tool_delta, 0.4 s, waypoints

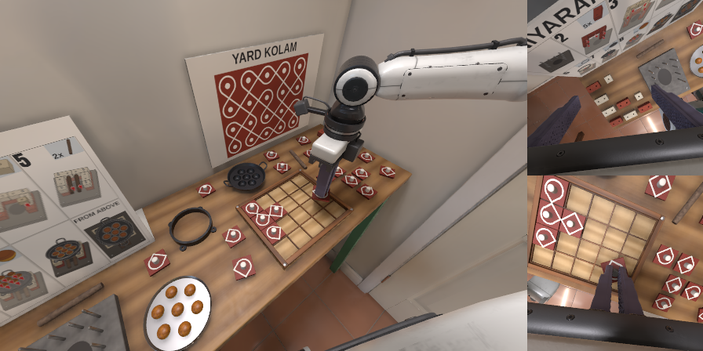R 146 377 330, 0 100 0, 64 0 77, 10. L -470 212 -2, 0 100 0, 96 0 28, 128. Base. Head -16 45. Camera 450, 0 71 71, 100 0 0

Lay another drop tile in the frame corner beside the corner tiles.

R496382502500499553490 L500500500 B500500500
